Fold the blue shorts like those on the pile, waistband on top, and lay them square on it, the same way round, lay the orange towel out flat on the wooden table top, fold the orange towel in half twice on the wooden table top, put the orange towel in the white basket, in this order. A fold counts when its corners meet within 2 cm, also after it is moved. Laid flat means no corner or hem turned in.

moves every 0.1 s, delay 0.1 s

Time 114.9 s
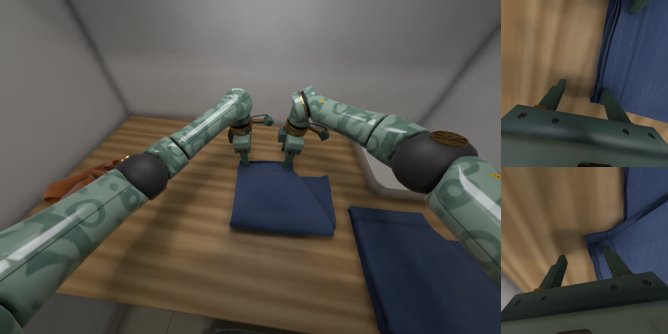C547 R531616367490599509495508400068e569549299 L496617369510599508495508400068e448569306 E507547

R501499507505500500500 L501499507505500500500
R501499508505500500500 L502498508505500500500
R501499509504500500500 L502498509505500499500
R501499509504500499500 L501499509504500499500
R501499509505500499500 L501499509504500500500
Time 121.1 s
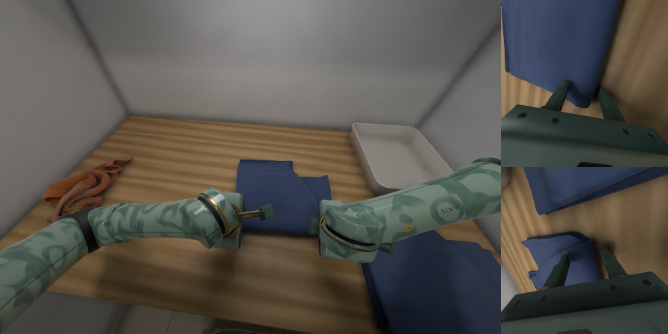C547 R548617303517590540493542409050e606539286 L494617308517590540493542410050e417590289 E507547

R501501502501500500495 L501501503501500500494
R501501503 L501501504501500499500
R500501503500500500495 L501501502500500499493
L501501502
R500500502500500500492 L500500502500500500495
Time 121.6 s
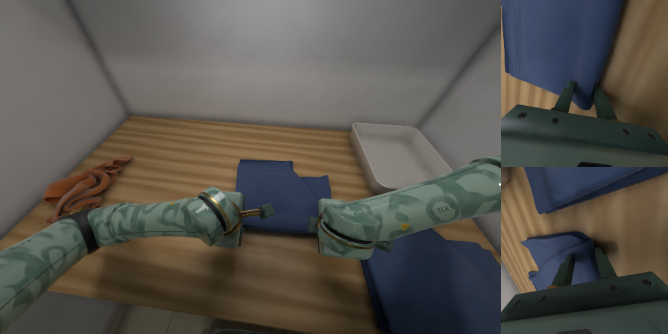C547 R548617304517590540493542409039e606540286 L495617309517590540493542410037e416590288 E507547

R501501503 L500501502
R501501502501500500496 L500501502501500500495
R500500501 L500500502
R500500502500500500494 L500500502500500500494
L501501502
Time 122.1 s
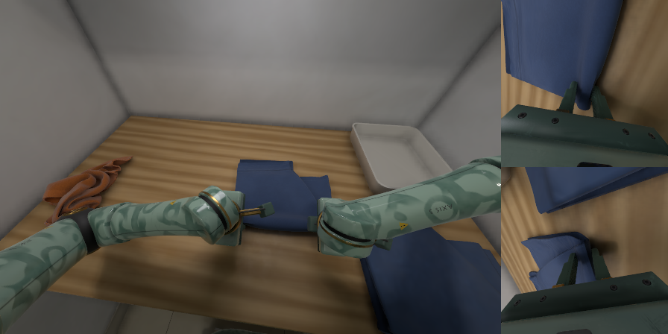C547 R548618305517590541493542410022e606540286 L495618310517590541493543410022e416590288 E507547

R500501502500500500494 L501501502500500500494
R500501502 L500501502
R500501502500500500495 L500501503500500500494
R501500502
R501501502 L500501502
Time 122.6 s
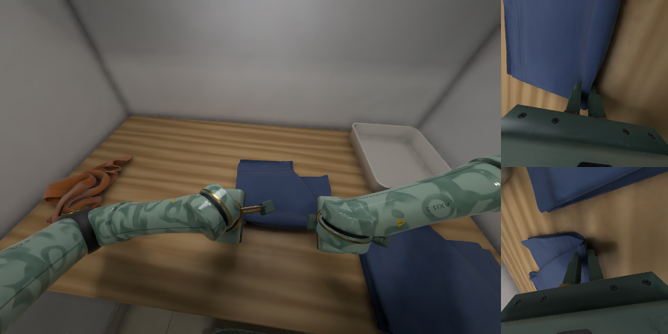C547 R548618306517590541493542410014e606540286 L495618312517590541492542410013e416590288 E507547

hold
R500501501
R500500501500500500493 L500502501500500500494
R500500500500500500493 L500502501500500500494
R501501500500500500495 L499502500500500500495
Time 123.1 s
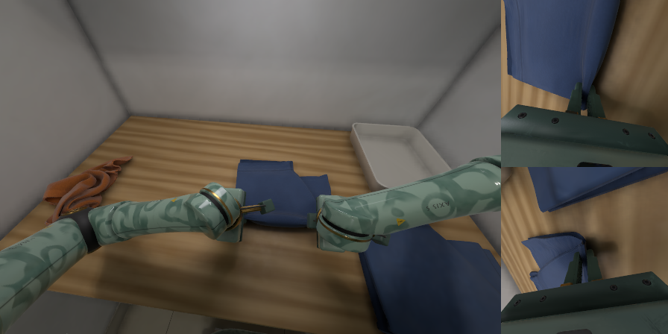C547 R548618307517590541493542410011e606540286 L495618312518590541492543410011e416590289 E507547

R501502500500500500495 L499502500500500500495
R500501500500500500495 L500502500500500501495
hold
hold
L499501500499500500500
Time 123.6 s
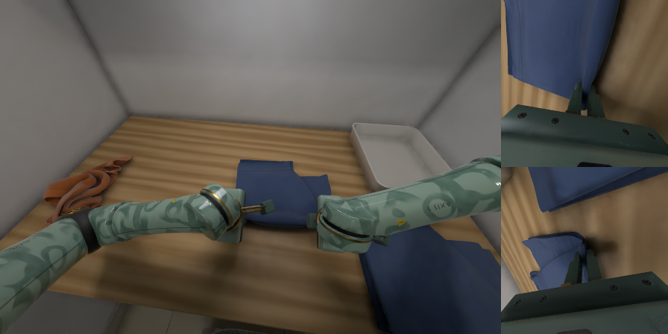C547 R548618307517590541493543410010e606540286 L495618312517589541492543410011e416590289 E507547

hold
hold
R501499500 L500499500
R501496501 L500497500
R500494501 L500495501
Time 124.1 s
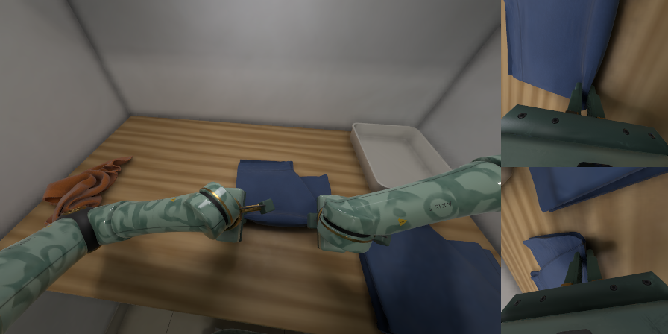C547 R549617307517590541493543410010e606540286 L495617312518590541492542410010e416590289 E507547

R500493500 L499492501
R500491500 L499490500
R501489500 L500490500
R501488500 L500489501
R500487501 L500487501
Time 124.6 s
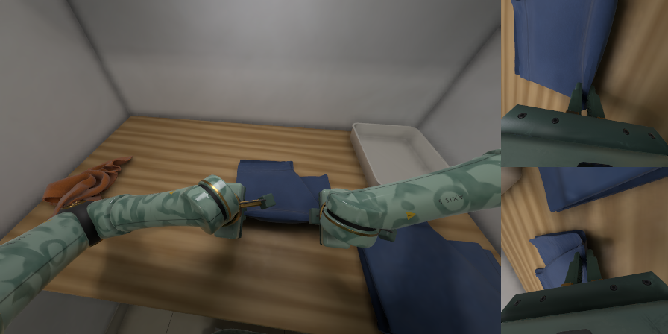C547 R549613307517590541493542410010e607537285 L495613312518590540492542410010e417587291 E507547

R500486502 L500486501
R500485502 L500485503
R501483503 L500484504
R501481505 L500481505
R501479506 L501479506e505485511
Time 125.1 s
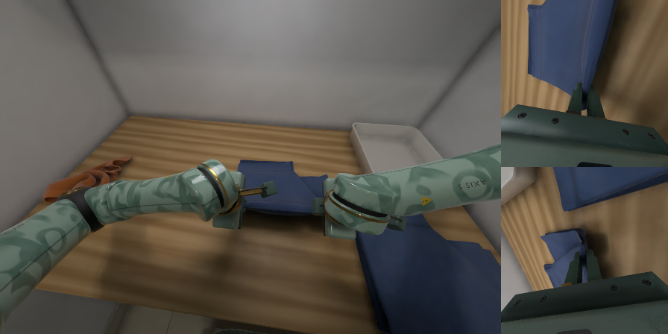C547 R549604309517590541493542410010e608532284 L495605314518590541492542410010e418582295 E507547

R501477508499500500500 L501478508e505484512
R502476510 L501476510499500501500e504480513
R502474512 L501474511e504478512
R502473513 L501474512
R502474513499500500500 L501474514
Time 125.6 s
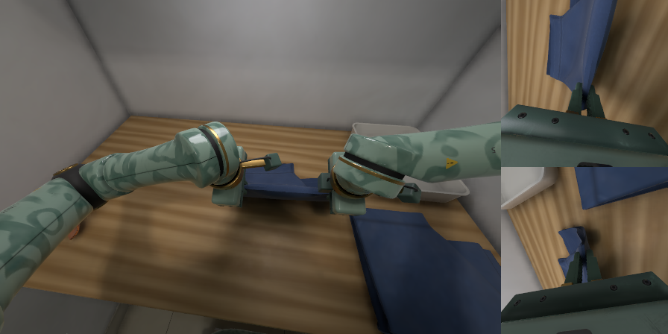C547 R549592314517590540493541409010e610525281 L496592319517590539492541409010e420572302 E507547

R502474515 L502474516
R502474516 L502475517499500500500
R502476517500500500500 L502476517
R502477517499500500500 L502477517
R503478517 L502479517499500500500e507488505
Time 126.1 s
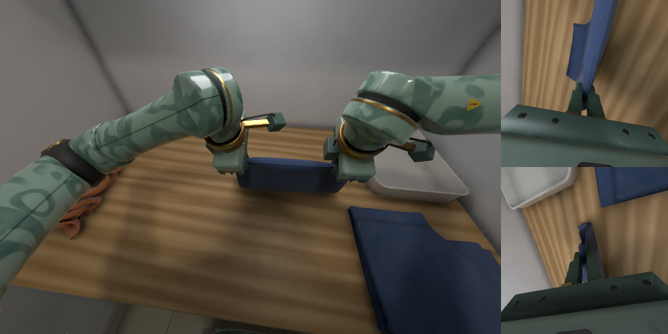C547 R551578323517591538493540408010e610518279 L497578329517591538492540409010e422560307 E507547

R503480516 L502480517e508489505
R502481516499500500500 L502481516e507489504
R502481515 L502481515500500500500e507487504
R501482512 L501482513e506487504
R501482510500500500500 L501482511499500500500e506487503
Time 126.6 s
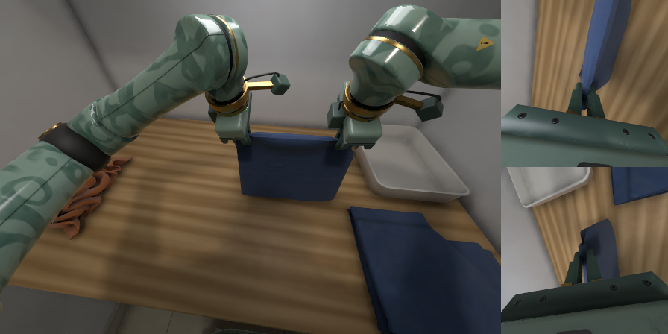C547 R552569331517592536492538408010e607513279 L498569337517592536492538408010e426554309 E507547

R502482509 L501482509e506487503
R501483507 L501483507e505488502
R501483506 L500484505e504488502
R501484504 L500484504
R500485503 L500485503
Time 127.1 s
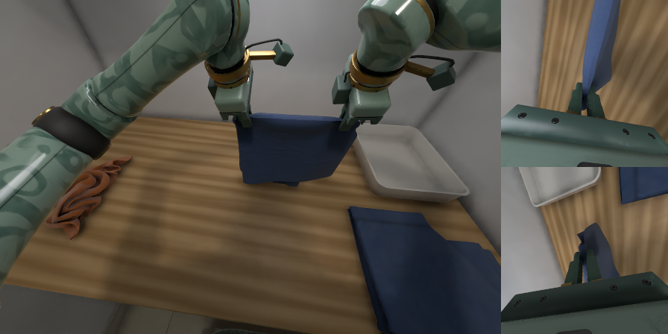C547 R552559337516592536492537408010e605508279 L498559342518592535492537407010e428547311 E507547

R500485503 L500485502
R500486501 L500486502
R500487501 L500487501
R500488500 L500488501501500501500
R500489500 L500489501
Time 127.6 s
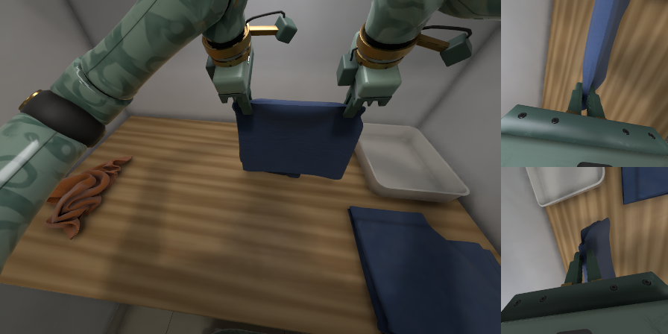C547 R552552338517592536492537408010e603505278 L499552344517592535492537407010e429541311 E507547

R501490500 L500490500
R501491500 L500491500
R500495500
hold
hold
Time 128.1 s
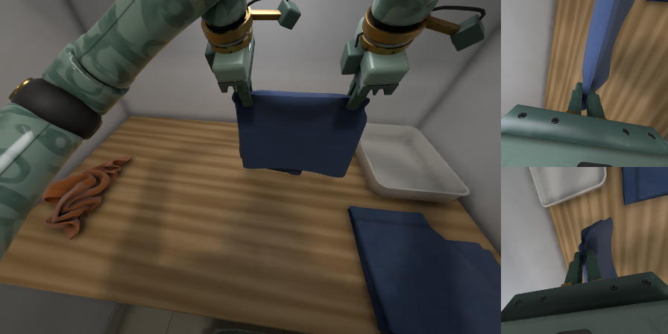C547 R552548339517592536492538408010e603503277 L499548344517592536492538408010e430536312 E507547

R500499499
hold
hold
hold
hold
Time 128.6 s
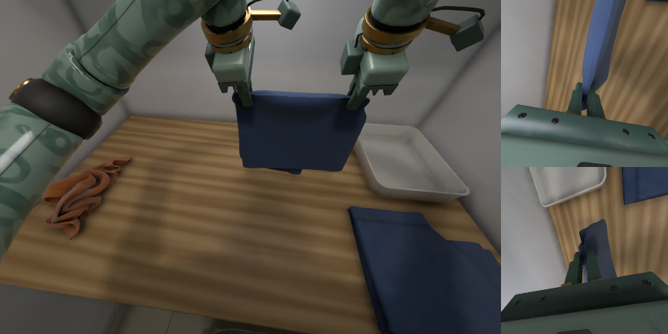C547 R552548339517592536492538408010e603503277 L499548344517592536492538408010e430536312 E507547

hold
hold
hold
hold
hold
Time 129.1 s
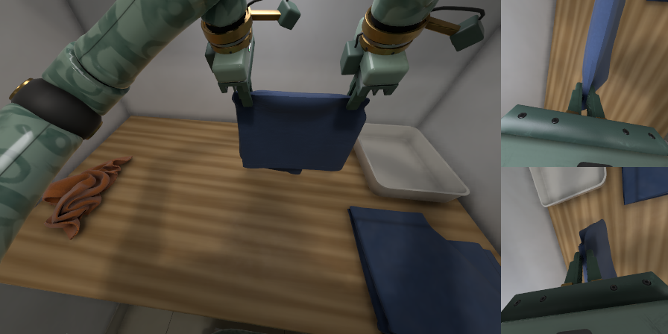C547 R552548339517592536492538408010e603503277 L499548344517592536492538408010e430536312 E507547

hold
hold
hold
hold
hold
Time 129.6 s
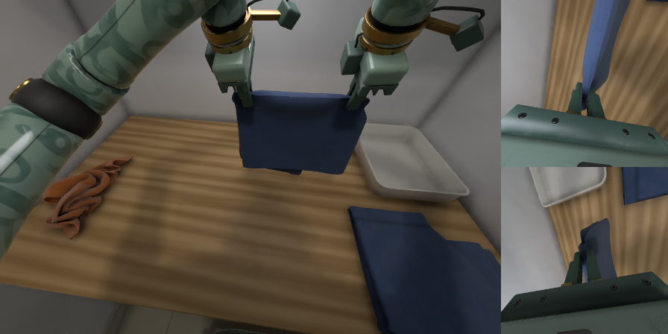C547 R552548339517592536492538408010e603503277 L499548344517592536492538408010e430536312 E507547

hold
hold
hold
hold
hold
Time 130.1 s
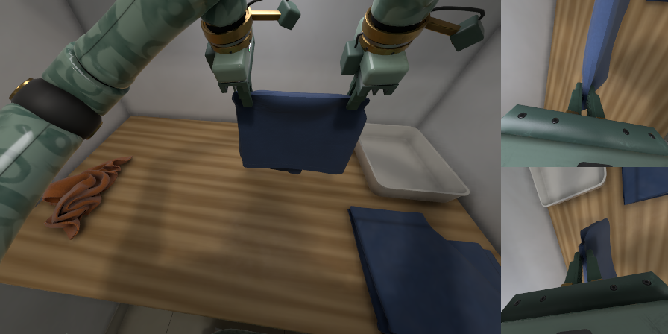C547 R552548339517592536492538408010e603503277 L499548344517592536492538408010e430536312 E507547

hold
hold
hold
hold
hold
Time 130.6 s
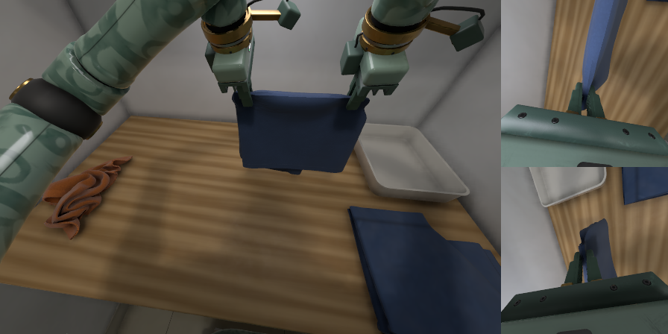C547 R552548339517592536492537408010e603503277 L499548344517592536492538408010e430536312 E507547

hold
hold
B499500498
B497502489
B494504475
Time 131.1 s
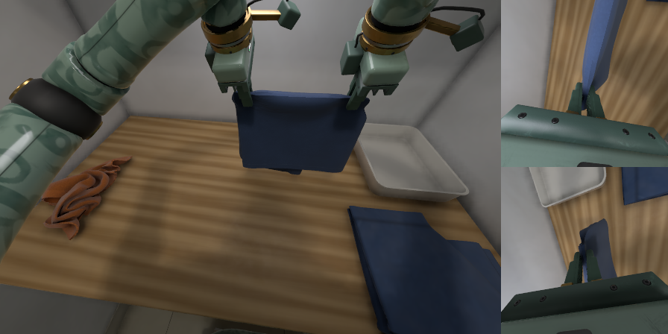C547 R552548339517592536492537408010e602503278 L499548344517592536492537408010e430536311 E507547

B490507461
L500498498 B487509450
B484511440
B482512433
B482513429
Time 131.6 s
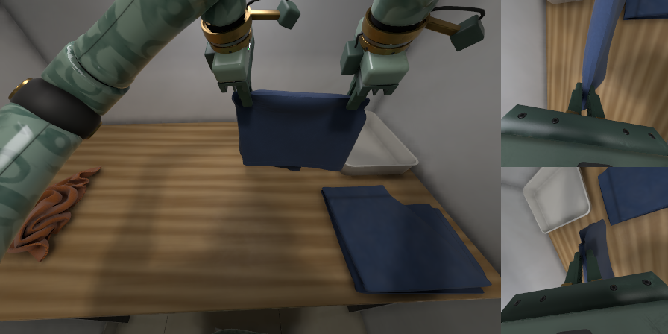C547 R552548339517592536492537408010e603503277 L499548344517592536492537408010e430536311 E507547

B482513427
B482513430
B483512435
B485510444
B488508455
